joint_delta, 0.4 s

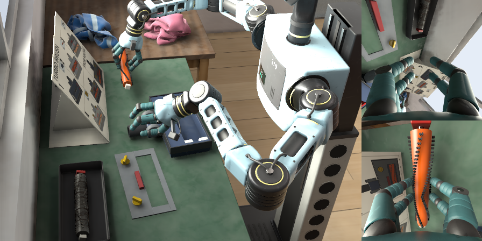R joints 63 76 -64 96 -101 76 19, 512 -426 875, 26 0 -97, -97 0 -26, 30, tips 19 -23 130, 19 23 131, -19 24 131, -19 -23 130. L joints 76 50 -76 131 -143 71 91, 516 71 994, 77 -28 -57, 64 23 74, 30, tips 19 23 131, 19 -23 131, -19 -23 131, -19 23 131. Torso joints 633. Base. Camera 629 1159 1905, -16 -76 -63, -98 18 4

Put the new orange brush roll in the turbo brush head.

R506507505527502515520485t500525489i500460476m500460476r500539478 L515494509482558514476499 B500500500
